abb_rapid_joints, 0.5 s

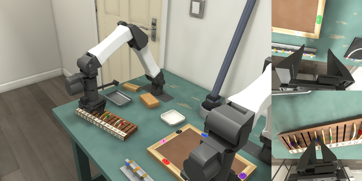R joints 2 30 86 65 90 -11, 413 -292 40, -1 0 -100, -23 97 1, 16. L joints 0 25 76 79 88 -3, 396 294 109, -2 -3 -100, 5 100 -3, 75. Camera 821 468 649, -54 -67 -51, -78 62 0
T_ROB_R: MoveAbsJ [2.4,29.6,85.7,65.1,89.8,-10.7], vmax, fine, tool0;
T_ROB_R: g_MoveTo 16.1;
T_ROB_L: MoveAbsJ [0.4,25.4,76.4,79.3,88.3,-2.5], vmax, fine, tool0;
T_ROB_L: g_MoveTo 75.0;

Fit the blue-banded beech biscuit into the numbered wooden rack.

T_ROB_R: MoveAbsJ [2.3,29.6,86.4,64.3,89.5,-10.9], vmax, fine, tool0;
T_ROB_R: g_MoveTo 0.6;
